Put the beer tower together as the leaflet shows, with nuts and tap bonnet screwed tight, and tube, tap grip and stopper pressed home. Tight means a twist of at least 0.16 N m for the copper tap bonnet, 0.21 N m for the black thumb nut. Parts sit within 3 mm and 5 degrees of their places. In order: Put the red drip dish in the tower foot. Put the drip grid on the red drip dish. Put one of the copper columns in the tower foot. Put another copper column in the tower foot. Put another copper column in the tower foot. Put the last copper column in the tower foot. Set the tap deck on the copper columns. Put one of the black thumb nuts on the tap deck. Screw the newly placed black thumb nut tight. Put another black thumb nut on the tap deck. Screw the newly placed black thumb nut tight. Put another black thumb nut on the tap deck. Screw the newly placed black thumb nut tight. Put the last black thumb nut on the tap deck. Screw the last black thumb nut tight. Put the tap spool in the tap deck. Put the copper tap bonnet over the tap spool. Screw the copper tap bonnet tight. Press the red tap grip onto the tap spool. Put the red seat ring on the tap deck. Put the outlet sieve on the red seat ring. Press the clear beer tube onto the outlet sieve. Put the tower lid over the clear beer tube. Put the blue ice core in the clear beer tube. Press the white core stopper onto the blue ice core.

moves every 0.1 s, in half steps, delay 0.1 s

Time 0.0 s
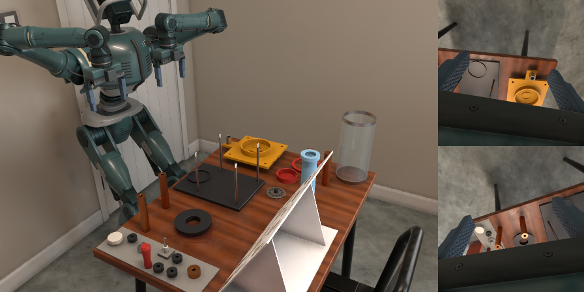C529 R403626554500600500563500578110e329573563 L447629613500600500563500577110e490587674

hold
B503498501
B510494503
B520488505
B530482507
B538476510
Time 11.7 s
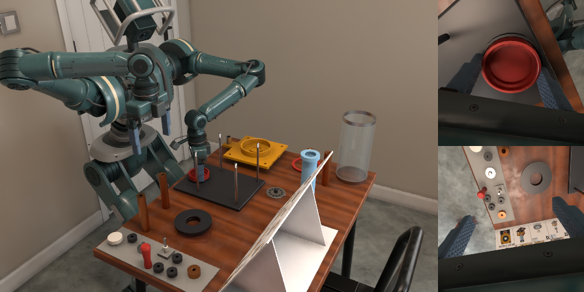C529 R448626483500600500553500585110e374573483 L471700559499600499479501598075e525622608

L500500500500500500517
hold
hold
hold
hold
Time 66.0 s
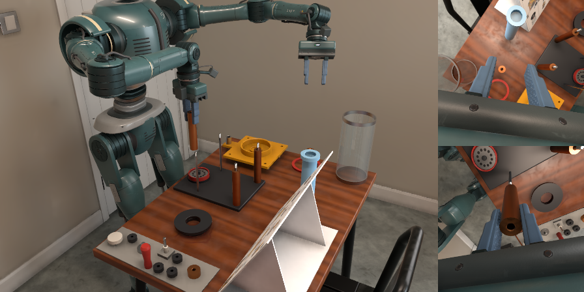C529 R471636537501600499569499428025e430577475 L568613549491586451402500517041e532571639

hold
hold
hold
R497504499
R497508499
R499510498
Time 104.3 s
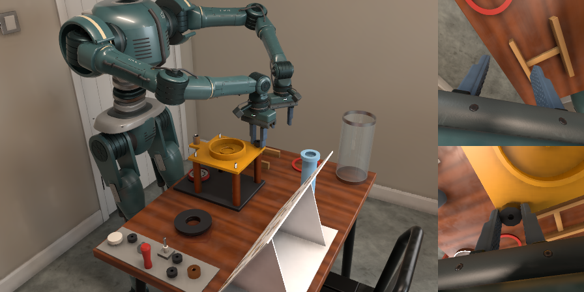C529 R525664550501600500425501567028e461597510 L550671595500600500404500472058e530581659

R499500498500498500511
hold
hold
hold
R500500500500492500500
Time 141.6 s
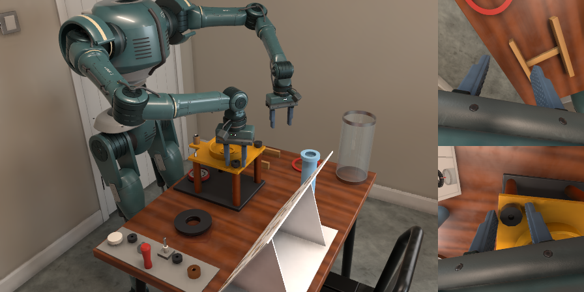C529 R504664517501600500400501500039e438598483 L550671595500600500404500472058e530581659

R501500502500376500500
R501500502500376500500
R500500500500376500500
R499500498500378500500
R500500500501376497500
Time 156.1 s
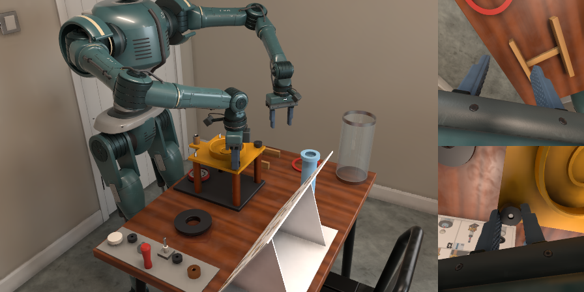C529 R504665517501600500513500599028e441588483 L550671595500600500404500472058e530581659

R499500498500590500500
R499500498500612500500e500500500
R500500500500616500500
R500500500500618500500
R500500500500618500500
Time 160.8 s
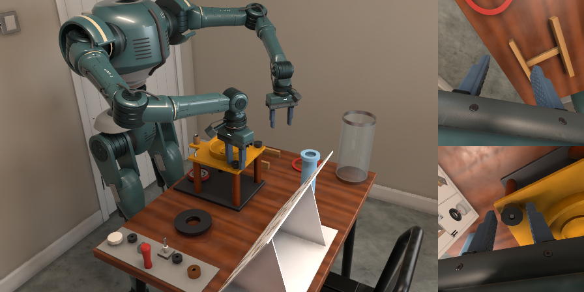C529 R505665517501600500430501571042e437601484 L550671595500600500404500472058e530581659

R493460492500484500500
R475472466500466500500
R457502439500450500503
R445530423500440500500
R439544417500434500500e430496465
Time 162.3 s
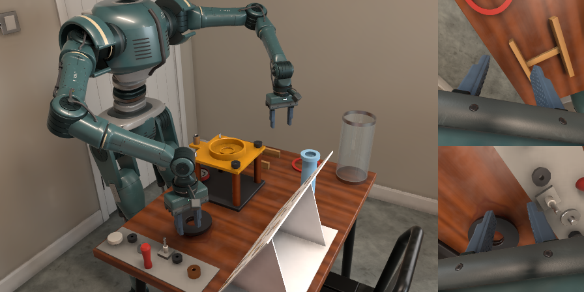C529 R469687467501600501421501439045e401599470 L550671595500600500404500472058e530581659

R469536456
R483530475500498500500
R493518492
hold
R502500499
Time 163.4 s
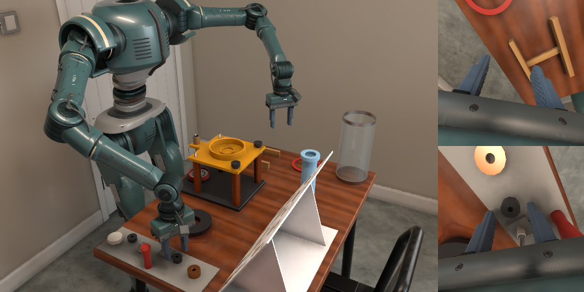C529 R462697456502600500421501438045e399602470 L550671595500600500404500472058e530581659

R500522500500516500500
R500524500
R500516500
R500506500
hold
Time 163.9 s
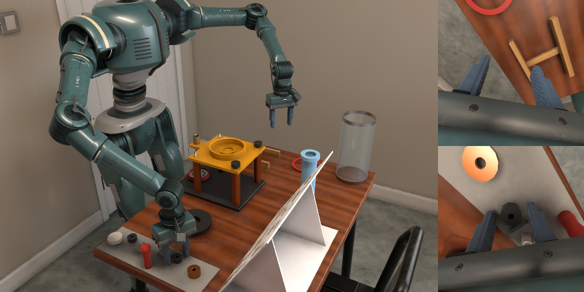C529 R462702456501600500416501446045e402604471 L550671595500600500404500472058e530581659

R500500500500500500471
hold
hold
hold
hold
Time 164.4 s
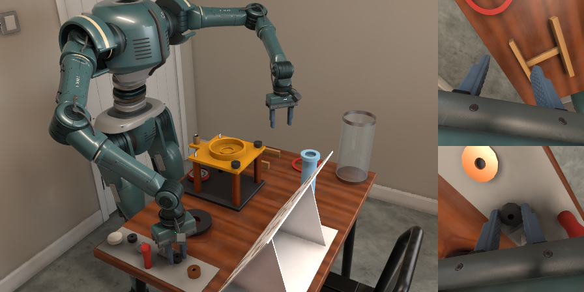C529 R462702456501600500416501446028e402604471 L550671595500600500404500472058e530581659

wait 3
R501480502500490500500
R502458503500476500500
R503440510500454500500
R505436520500434500500
R511436538500420500500
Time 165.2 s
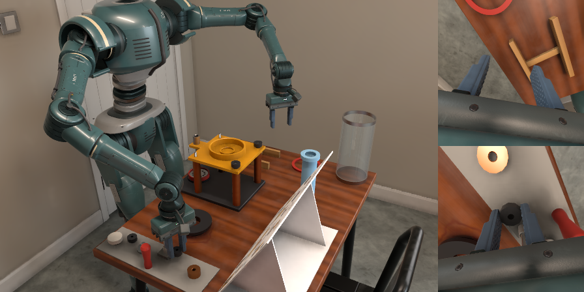C529 R463694457502600500427501432028e399600470 L550671595500600500404500472058e530581659

R514440555501412502500
R519448568501408502500
R521456574500406500500
R522460576500408500500
R522458576500408500500e520484498
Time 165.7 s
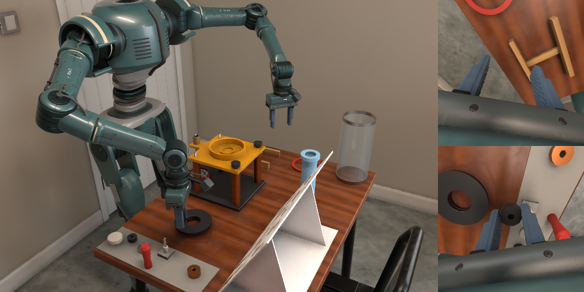C529 R466680472501600500497500400028e397594468 L550671595500600500404500472058e530581659

R522458576501408502500e527480498
R521460574501408502500
R522462576501408502500
R520462577500408500500
R521462578502408499500
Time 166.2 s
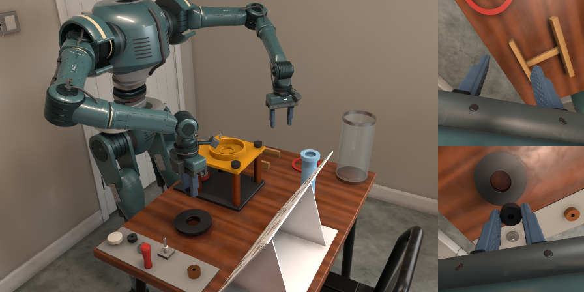C529 R471669492501600500573499432028e404590468 L550671595500600500404500472058e530581659

R523464577502408499500
R524468579500408500500e557484510
R522472580500408500500
R523472582501408502500
R522472580501408502500
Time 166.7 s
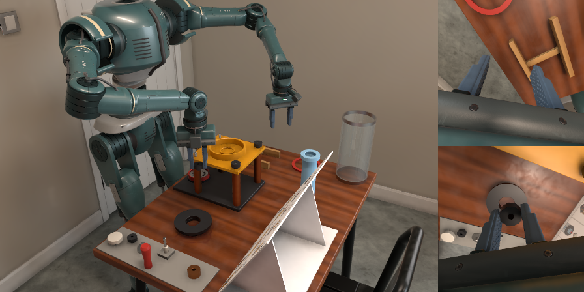C529 R476660513501600500600499510028e417587470 L550671595500600500404500472058e530581659

R523476582500408500500
R523478582500410500500
R524480583500408500500
R523482582500408500500
R524484583502408499500
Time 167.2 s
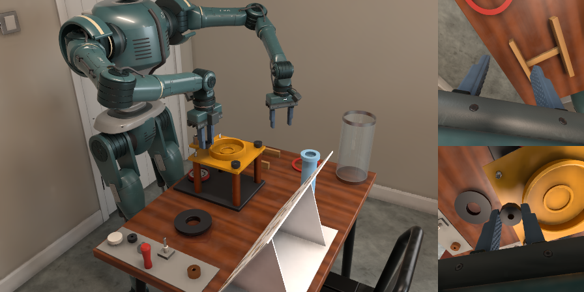C529 R483653536501600500552500585028e438584480 L550671595500600500404500472058e530581659

R525486585502408499500
R525486585500408500500
R522486584500408500500
R523492582500408500500
R523504577500410500500
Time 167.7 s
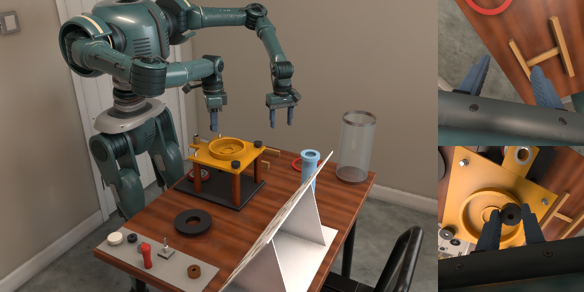C529 R489650558501600500471500596028e454583495 L550671595500600500404500472058e530581659

R516524558500420500500
R511542538502432499500
R505544516502452499500
R500534504502470499500
R500518500500484500500
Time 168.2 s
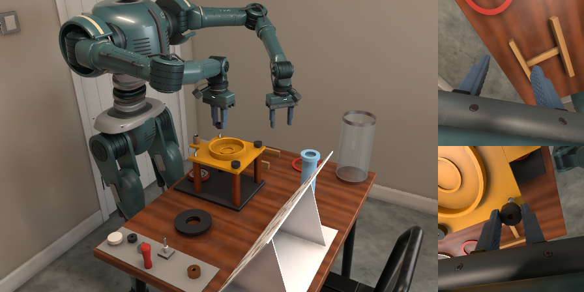C529 R492657569500600500423500564028e460586503 L550671595500600500404500472058e530581659

hold
hold
hold
R500506500
R498512501
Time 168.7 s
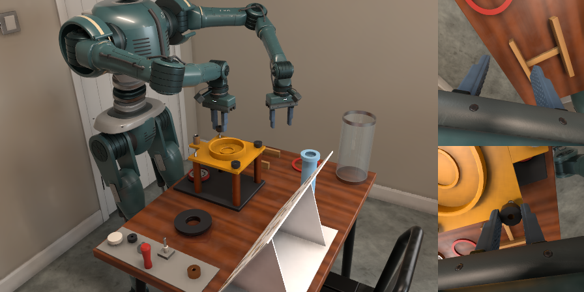C529 R492659569500600500419500558028e460587504 L550671595500600500404500472058e530581659

R498516501
R500518500
R500518500
R500518500499508498500
R500512500499550498500
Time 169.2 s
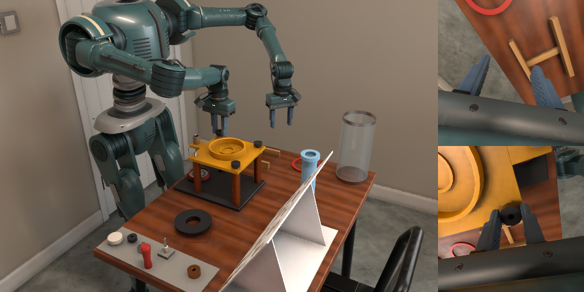C529 R492664569500600500419500559028e460589504 L550671595500600500404500472058e530581659

R500504500500594500500
R500504500500618500500
R500504500500624500500
R500504500500624500500
R500504500500624500500
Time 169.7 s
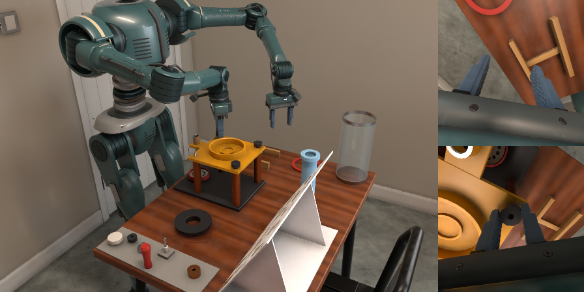C529 R492664569501600500506500600028e458594504 L550671595500600500404500472058e530581659

R500504500500624500500
R500506500500626500500
R500506500500626500500
R500506500500624500500
R500506500500624500500
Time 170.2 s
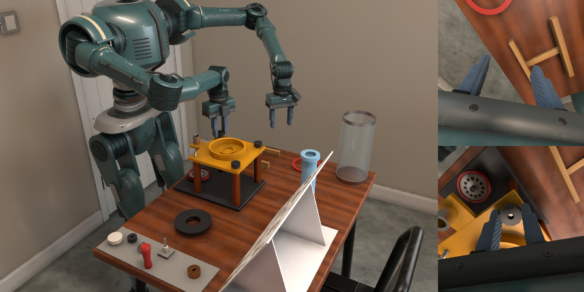C529 R492664569501600500592499539028e456600504 L550671595500600500404500472058e530581659

R500506500500626500500
R500506500500624500500
R500506500500624500500
R500506500500624500500
R500506500500626500500
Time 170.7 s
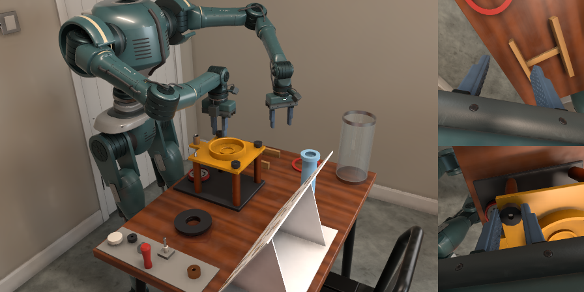C529 R492664569501600500582499443028e454605504 L550671595500600500404500472058e530581659

R500506500500624500500
R500506500500626500500e481542511
R502506499500626500500
R502506499500626500500
R502506499500626500500
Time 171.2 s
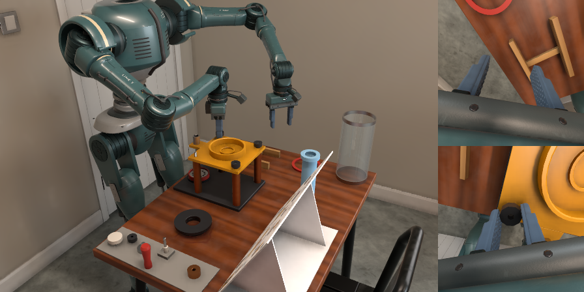C529 R492664570501600500485500401028e451615506 L550670595500600500404500472058e530581659

R500506500500626500500
R502506499500626500500e488528514
R502506499500624500500
R502506499500624500500e487528517
R502506499500616500500
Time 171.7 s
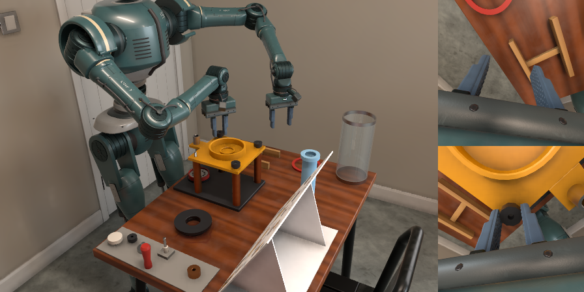C529 R492664570502600500404502470028e447623510 L550671595500600500404500472058e530581659

R500506500500576500500
R499504498500532500500
hold
hold
R500506500500500500511
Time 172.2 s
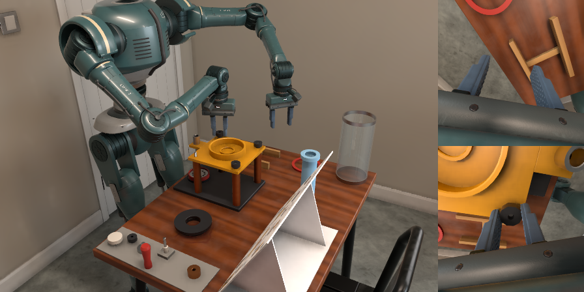C529 R492664570502600500401502515028e445627513 L550671595500600500404500472058e530581659

hold
hold
R501500497
R501498497500492500500
R500498500500450500500
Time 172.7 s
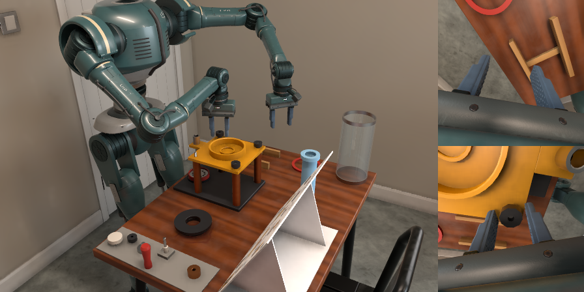C529 R492664569502600500401502513039e445627513 L550671595500600500404500472058e530581659

R501498502500404500500e527450470
R500498500500382500500
R502500499500380500500
R500500500500378500500
R500500500500376500500
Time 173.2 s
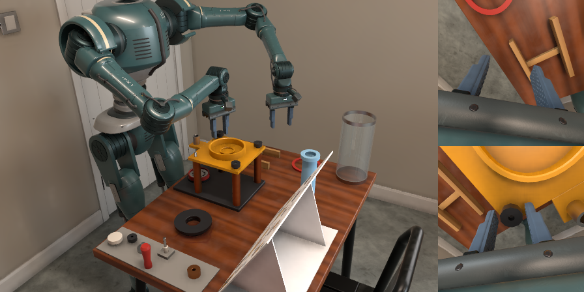C529 R492664569502600500435501424039e450615507 L550671595500600500404500472058e530581659

R500500500500376500500
R500500500500376500500
R500498500500378500500
R500498500500378500500
R500500500500374500500
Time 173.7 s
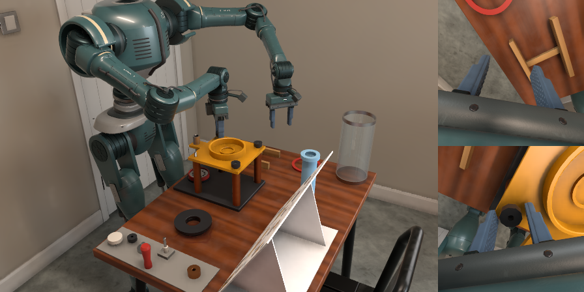C529 R492664569501600500540499408039e454606504 L550671595500600500404500472058e530581659

R500500500500376500500
R500500500500376500500
R500500500500378500500
R500498500500376500500
R501498502500376500500
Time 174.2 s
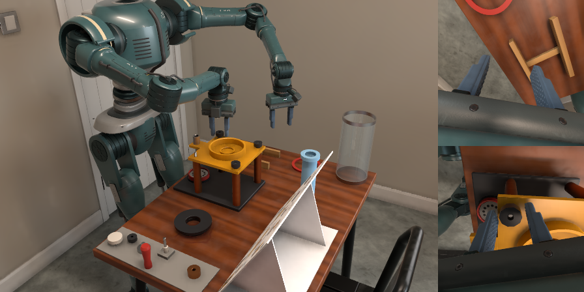C529 R492664569501600500600499496039e457598503 L550671595500600500404500472058e530581659

R500500500498374501500
R500500500498378501500
R500500500500376500500
R500500500500376500500
R500500500500376500500
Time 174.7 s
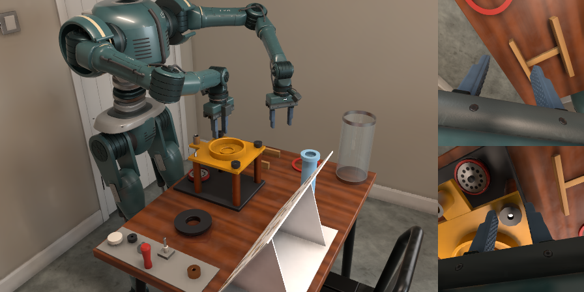C529 R492664569501600500557500582039e459593504 L550671595500600500404500472058e530581659

R500500500500384500486
R500498500500428500500
R500498500498472501500
hold
R500500500500508500500
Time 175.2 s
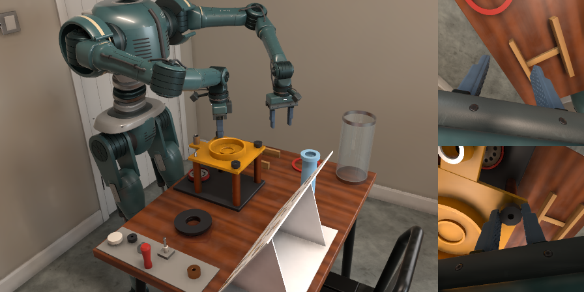C529 R492664569501600500494500600029e460589505 L550671595500600500404500472058e530581659

R500500500500550500495
R500500500500594500500
R500500500500618500500
R500500500500624500500
R500500500502624499500
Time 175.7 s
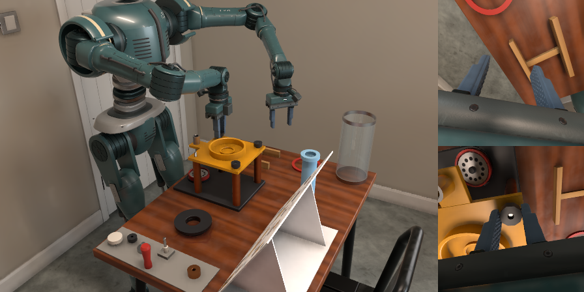C529 R492664569501600500567500574029e459593504 L550671595500600500404500472058e530581659

R500500500502622499500
R501500502500624500500
R501500502502624499500
R501500502502624499500
R501500502502622499500e489532502
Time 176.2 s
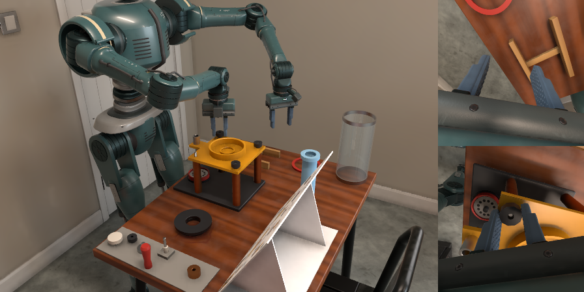C529 R492664569501600500599499484029e457598504 L550671595500600500404500472058e530581659

R501500502500624500500
R503500501500624500500
R503500501501624497500
R503500501501624497500
R503500501500624500500
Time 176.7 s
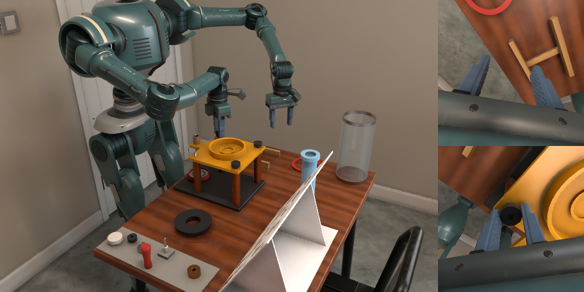C529 R492664569501600500517500401029e454607504 L550671595500600500404500472058e530581659

R503500501500622500500
R503500498499622498500
R503500498499626498500
R503500498499626498500
R503500498500624500500e481542518
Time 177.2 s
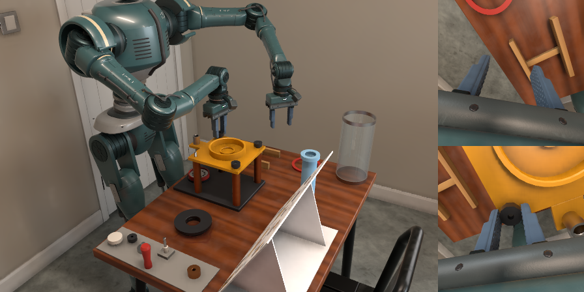C529 R492664570501600500419501441029e450616507 L550671595500600500404500472058e530581659

R503500498500624500500
R501500497499616498500
R501500497499574498500
hold
hold
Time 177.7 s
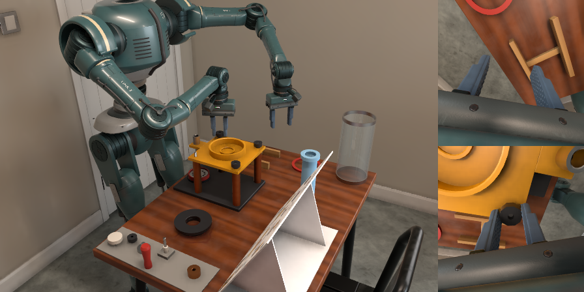C529 R492664570502600500401502515029e447623511 L550671595500600500404500472058e530581659

hold
R501500497500500500510
hold
hold
hold
